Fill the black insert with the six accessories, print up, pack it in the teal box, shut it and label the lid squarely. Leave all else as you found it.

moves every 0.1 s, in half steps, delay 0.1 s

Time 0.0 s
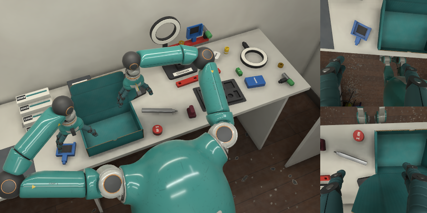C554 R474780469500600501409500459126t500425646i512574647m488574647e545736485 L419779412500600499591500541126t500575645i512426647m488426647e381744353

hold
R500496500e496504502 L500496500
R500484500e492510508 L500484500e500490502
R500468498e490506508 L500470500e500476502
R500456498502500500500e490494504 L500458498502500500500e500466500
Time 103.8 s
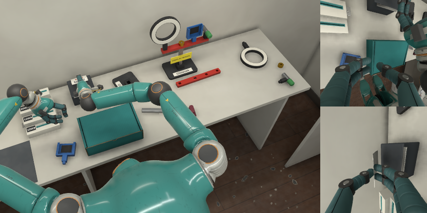C554 R409782495465542584516591461000t500494645i512507646m488507646e501737441 L398780441544588516583453531011t500515645i512486647m488486647e361721358

hold
hold
hold
R508498488498500500500
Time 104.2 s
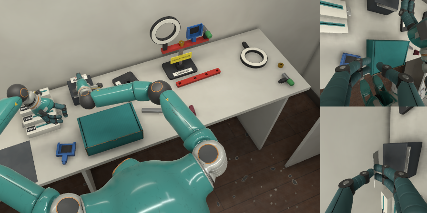C554 R409780496465542584516591461000t500494645i512507646m488507646e501737441 L398780441544588516583453531011t500515645i512486647m488486647e361721358

R516498474
R528496454496502500500
R539496438494502498500
R549494428494502498500e532474516 L508500504
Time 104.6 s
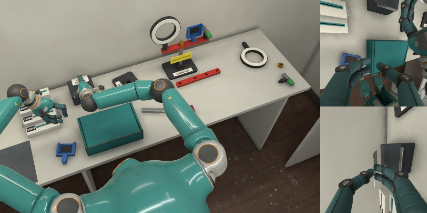C554 R412780490465543583516590460000t500494645i512507646m488507646e504735443 L398780441544588516583453531011t500515645i512486647m488486647e361721358

R555496423494502498500 L522498510
R557498423496502496500 L542496520
R557498423498502494500 L560496529
R557500423498504494500 L572496535
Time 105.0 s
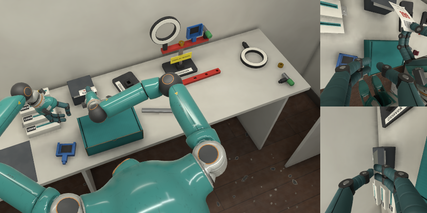C554 R423779473466547582517588456000t500494645i512507646m488507646e512731446 L403780443544588516583453531011t500515645i512486647m488486647e362721361

R555502421498504494500 L578496539e532492550
R555504423500504496500 L580500539
R553508427504502498500 L580502539
R549514440506502502500 L580506539500500502500
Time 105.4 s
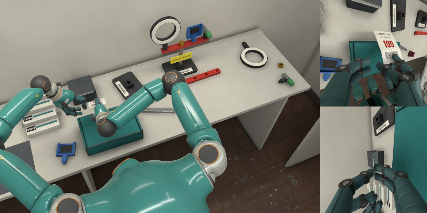C554 R435779457470548582519588455000t500494645i512507646m488507646e514729446 L419779451544588516583453531011t500515645i512486647m488486647e369720372

R542516454508500506500 L576508539
R528512468506500506500 L568512531
R516508482502500504500 L554510523
R506504492 L534506514502498498500
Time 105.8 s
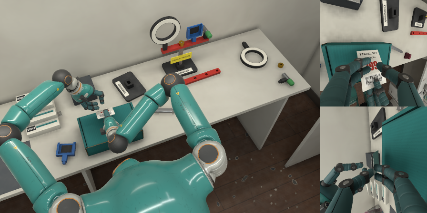C554 R444782446468543584516590460000t500494645i512507646m488507646e513733446 L436781459543589516583454531011t500515645i512486647m488486647e379721383

L520504506
hold
hold
hold
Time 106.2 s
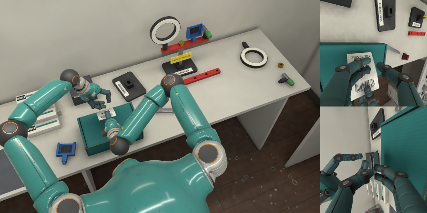C554 R445782445468543584515590460000t500494645i512507646m488507646e513733446 L441782461544588517583453531011t500515645i512486647m488486647e382722386

R502510500 L502510496
R504522498 L504520492
R508532496498498498500 L504526492
R508536494492498498500 L506528490e496504498
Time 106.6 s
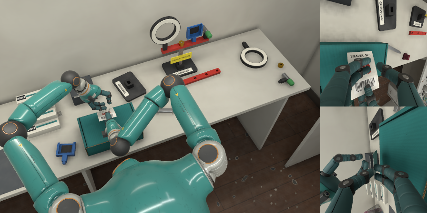C554 R446784445468543584515590460000t500494645i512507646m488507646e513735446 L442784460544588517583453531011t500515646i512486647m488486647e381723385

R506534492482498494500 L506530488
R504530492474500490500 L506530490
R502524496472500488500 L506530490
R502524498470500488500 L506532490
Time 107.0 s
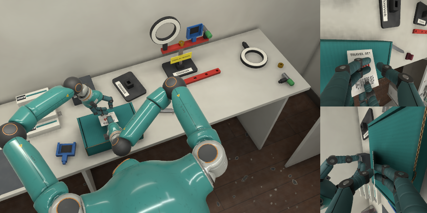C554 R447792443469554578519584449000t500494645i512507646m488507646e515738447 L443790458544588517583453531011t500515645i512486647m488486647e380724385

R502522498468500488500 L506532490
R502522496470500488500e518494506 L504532490
R500518498476500490500 L504530490
R500512498482500494500 L502528492
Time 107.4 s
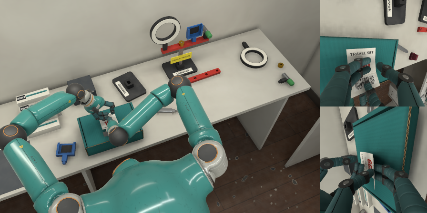C554 R447798442475573564526568432000t500494645i512507646m488507646e520738449 L444797456544588517583453531011t500515646i512486647m488486647e380728385

R500506498490500496500 L502522496
L500518500
L500514500
L500514500m500499500
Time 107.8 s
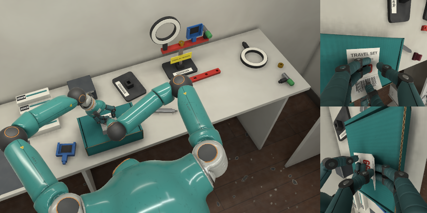C554 R447800442478579557528561426000t500494645i512507646m488507646e521738449 L445802455544588517583453531011t500515645i512487646m488487647e379730385

L500514500
Lm500496501
Li500495502m500495502
Li500494503m500494502
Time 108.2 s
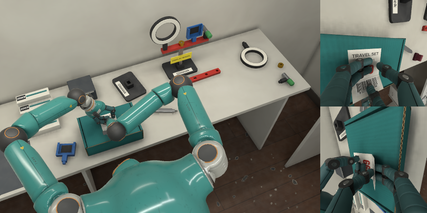C554 R447800442478579557528561426000t500494645i512507646m488507646e521738449 L444803455544588517583453531008t500515646i512490645m488490645e379730385

Rt500506498i500496499m500497499 Li500493503m500493503
R498496502t500502499i500499499m500499499 L502508500i500492504
R498494506t500499500i500501500m500501500 L502506500m500492503
R496492508t500498500i500502500m500502500 Li500491504m500492503
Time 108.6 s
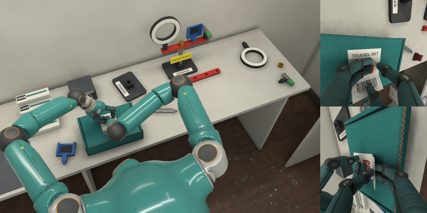C554 R447800442478579557528561426000t500494645i512508646m488508646e521738449 L444802455544588517583453531009t500515646i512489645m488489645e379730385

R496492510t500496500i500503500m500504500 Lm500492503
R496492508t500495500i500504500m500505500 Li500491503m500492503
R496494508t500495500i500504500m500505500
Rt500488500i500513500m500514500 Li500491503m500492503
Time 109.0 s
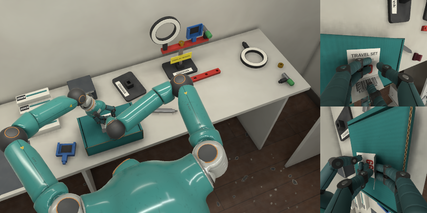C554 R447798444478579557528562426006t500489645i512512646m488512646e522737449 L445802455544588517582453531010t500515646i512488646m488487646e379730385

R500498502t500486500i500518499m500519500 Li500491503
Rt500488500i500515500m500520500 Li500491503
Ri500507500m500515500 Lm500492502
Li500490503m500491502
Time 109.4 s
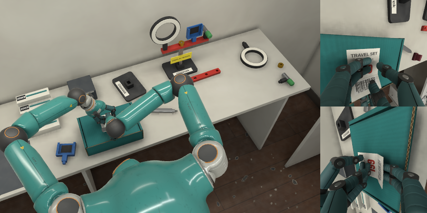C554 R447797444477579557528562426033t500477645i512527646m488527646e522736449 L445802455544588517582453531011t500515646i512487646m488487647e380730385

hold
R502500494i500499500m500497500
R504500490i500499500m500495500
R506500486i500499500m500493501
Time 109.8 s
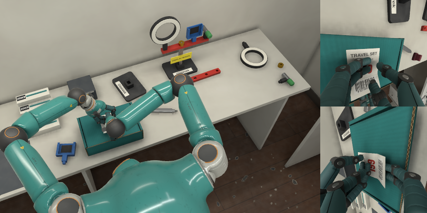C554 R447797444477579558528562427040t500474645i512528647m488534646e522736449 L445802455544588517582453531011t500515646i512487647m488486646e380730385

R508498482498500500500m500494501 Li500490503
R508496480i500499499
R506498486i500498500m500497500 Lm500492503
R504498486
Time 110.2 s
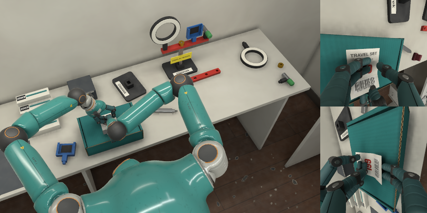C554 R448797440477579557528561426035t500474645i512526646m488526647e521737449 L445802455544588517582453531012t500515646i512486647m488486646e380730385

R506498486
R504498492
hold
hold
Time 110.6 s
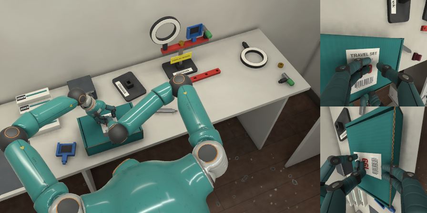C554 R449797438477579557528561426034t500474645i512525647m488525647e521737449 L445802455544588517582453531012t500515646i512486647m488486647e380730385

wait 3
R498502502
Li500490503
Lm500493503
hold
Lm500493502
R502498500 Lm500493502
R508490502498502500500 L496514500i500490502
R518480502496504498500 L496514504
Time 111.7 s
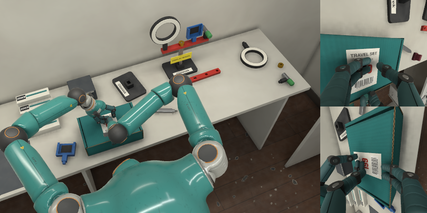C554 R449797438477579557528561426034t500474645i512525647m488525647e521736449 L445802455544588517582453531012t500515646i512486647m488486647e380730385

R532468504492508496500 L494512508
R544460508488514496500t500496500i500504500m500504500 L494512510
R560460513484516496500t500492500i500508500m500508500 L494512512
R572462517482518496500 L492512512i500490503
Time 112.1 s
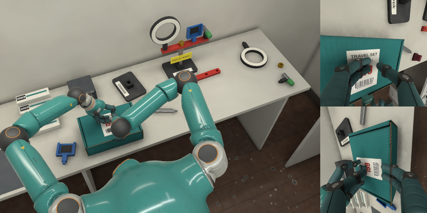C554 R458789438483583553523555420037t500472645i512526647m488527647e530731451 L444802456544588517583453531012t500515646i512486646m488486647e380731386

R578462521480520494500 L494512512
R576464519480520494500 L494512510
R560472515484516496500 Li500490504
R544480514490512496500
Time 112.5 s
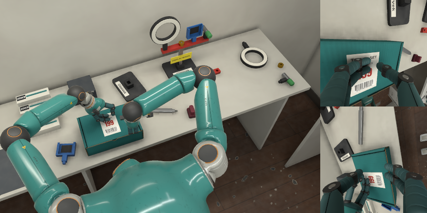C554 R473782441491590543514544411049t500466645i512532647m488533647e544727451 L444802458544588517582453531012t500515646i512486646m488486647e381731386

R522490510
R506496504498502498500
hold
hold
